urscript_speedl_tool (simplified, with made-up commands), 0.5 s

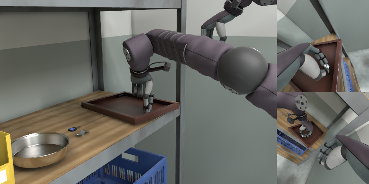R 254 136 1020, 0 100 0, -84 0 55, 0, tips 14 38 138, 22 47 141, 4 45 140, -13 47 136, -27 49 121. L 23 321 1001, 0 100 0, -14 0 -99, 13, tips 16 -26 140, 24 -55 141, 6 -54 140, -9 -34 61, -23 -34 55. Camera 341, -1 25 97, 100 2 0

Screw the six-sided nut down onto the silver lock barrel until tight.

right: speedl(in_tool([0.000, -0.001, 0.000, 0.00, 0.00, 0.00]), a=5)
right: rq_move(254)
right: set_thumb([0.000, 0.000, 0.000])
right: set_index([0.000, 0.000, 0.000])
right: set_middle([0.000, 0.000, 0.000])
right: set_ring([0.000, 0.000, 0.000])
right: set_little([0.000, 0.000, 0.000])
left: speedl(in_tool([0.000, 0.000, 0.000, 0.00, 0.00, 0.03]), a=5)
left: rq_move(182)
left: set_thumb([0.000, 0.026, 0.001])
left: set_index([0.000, -0.027, 0.001])
left: set_middle([0.000, -0.022, 0.001])
left: set_ring([0.000, 0.003, 0.010])
left: set_little([0.000, 0.001, 0.008])
